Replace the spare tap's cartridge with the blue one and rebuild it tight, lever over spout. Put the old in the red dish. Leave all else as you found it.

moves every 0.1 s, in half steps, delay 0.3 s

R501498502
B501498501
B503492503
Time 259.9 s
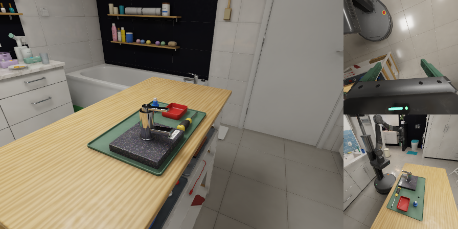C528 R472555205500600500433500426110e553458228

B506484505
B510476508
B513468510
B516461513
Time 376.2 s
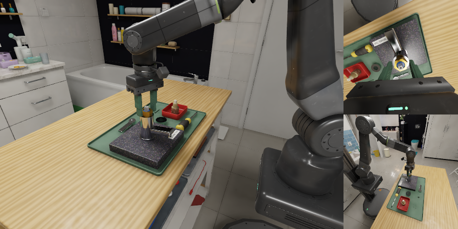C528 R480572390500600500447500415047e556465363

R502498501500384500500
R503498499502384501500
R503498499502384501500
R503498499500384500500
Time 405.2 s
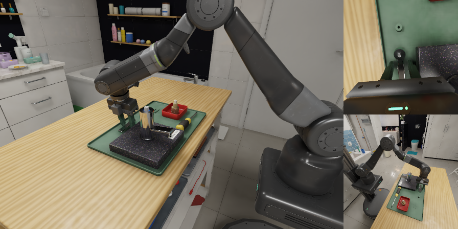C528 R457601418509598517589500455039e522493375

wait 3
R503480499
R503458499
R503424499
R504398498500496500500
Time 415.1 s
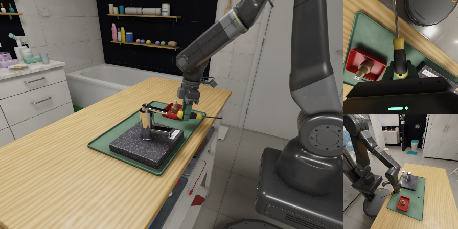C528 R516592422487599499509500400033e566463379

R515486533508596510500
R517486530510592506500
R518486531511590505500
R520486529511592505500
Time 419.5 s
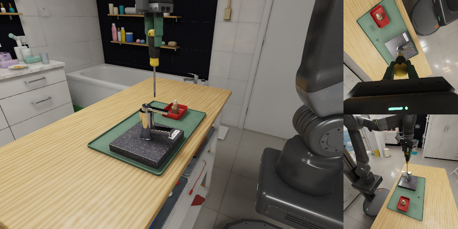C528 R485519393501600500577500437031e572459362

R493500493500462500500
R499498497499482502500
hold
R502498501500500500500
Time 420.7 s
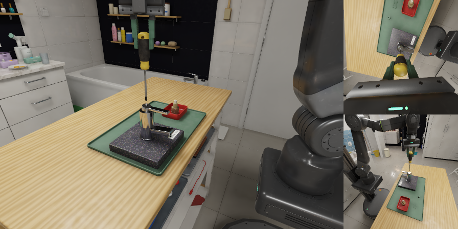C528 R481520390500600500600500492031e569460362

R502514501500508500500
R503508499500546500500
R503508499500588500500
R501506498500606500500
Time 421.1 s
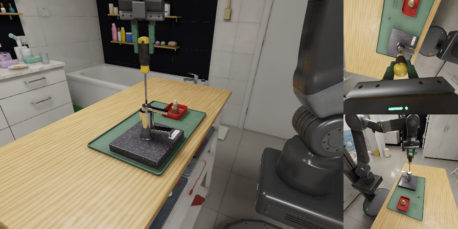C528 R481523390500600500600500491031e569460362

R501506498500610500500
R501506498499612502500
R503506499499614502500
R500506500499612502500
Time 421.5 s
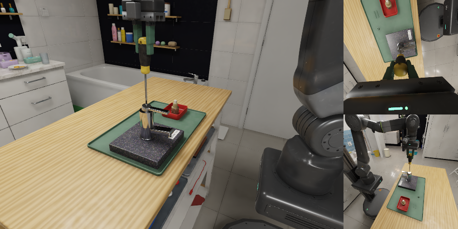C528 R481524390500600501575500434031e569460362

R500506500500612500500
R500506500500612500500
R500506500500612500500
R500506500500612500500
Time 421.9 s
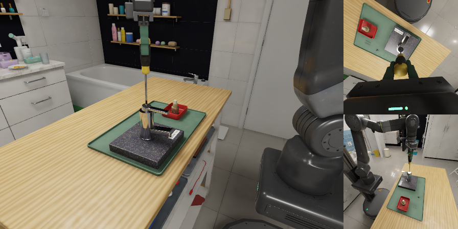C528 R481524390500600500491500400031e569460362

R500506500500612500500
R500506500500612500500
R500506500500612500500
R500506500500614500500
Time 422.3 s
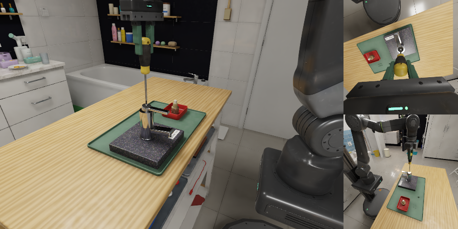C528 R481524390500600500427500431031e569460362

R500506500500614500500
R500506500500612500500
R502506501500612500500
R502506501500612500500
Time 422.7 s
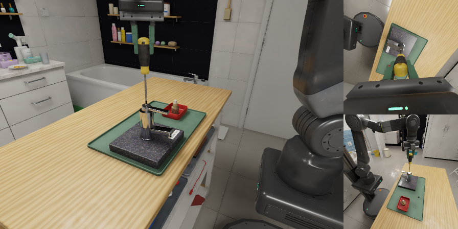C528 R480524390500600500400500508031e568460362

R502506501500612500500
R500504500501612498500
R500504500501604498500
R502504501500566500500
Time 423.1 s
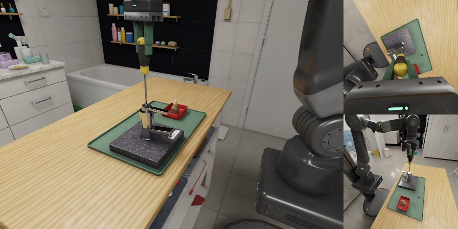C528 R480524390500600500438500579031e569460362

R502504501500526500500
hold
hold
R503496499
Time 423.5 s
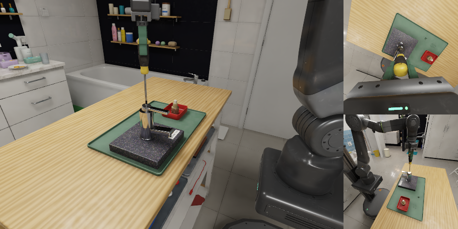C528 R480524390500600500494500600031e568460362

R503488499500492500500
R503484499500450500500
R503490499500406500500
R503496499500386500500
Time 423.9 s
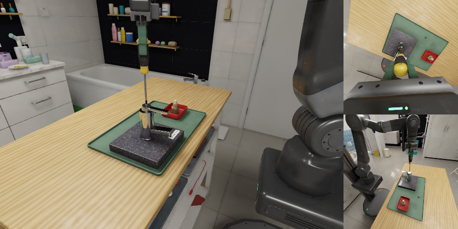C528 R480523390500600500492500600031e568460362

R503498499500382500500
R504498498499382502500
R504498498499382502500
R504498500500382500500
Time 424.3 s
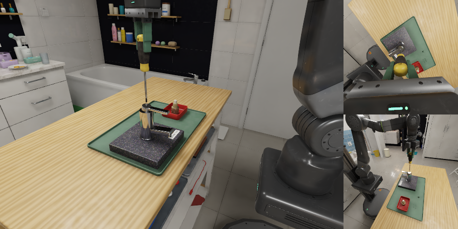C528 R480522390500600500432500574031e568460362

R504498500500380500500
R503498499500380500500
R503498499500382500500
R503498502500382500500
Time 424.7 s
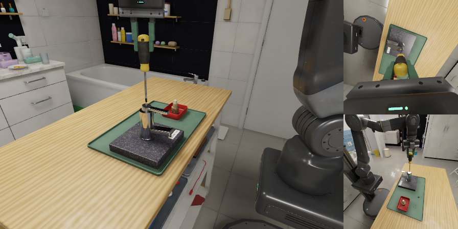C528 R481522390500600500400500494031e569460362

R503498502500382500500
R503498502502382501500
R503498499502382501500
R503498499500380500500
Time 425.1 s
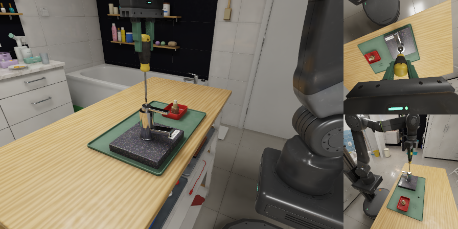C528 R481522390500600500442500419031e569460362

R502498501500380500500
R502498501500382500500
R502498501500382500500
R502498501500382500500
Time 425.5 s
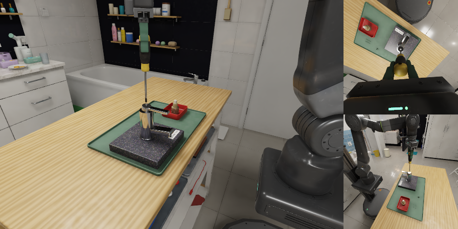C528 R481522390500600500527500404031e569460362

R502500501500382500500
R503502499500380500500
R503504499499388502500
R503510499499430502500
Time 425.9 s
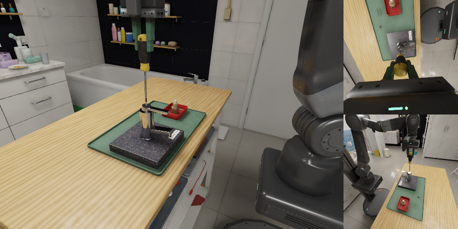C528 R480522390500600500591500459031e569460362

R502514501502484501500
R503508499500546500500
R503508499500594500500
R503506499500614500500
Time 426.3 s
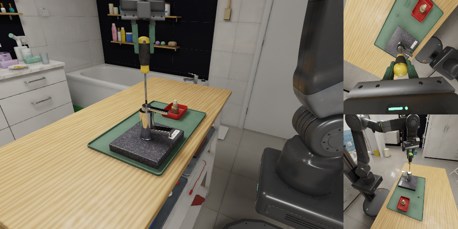C528 R481524390500600500598500522031e569460362

R503506499500620500500
R501506498500622500500
R501506498500620500500
R501506498500620500500
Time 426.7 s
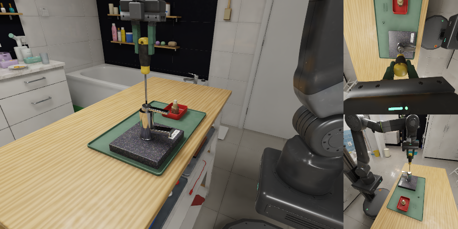C528 R481524390500600500590500457031e569460362

R501506498499620502500
R500506500499620502500
R500506500499622502500
R500506500500622500500
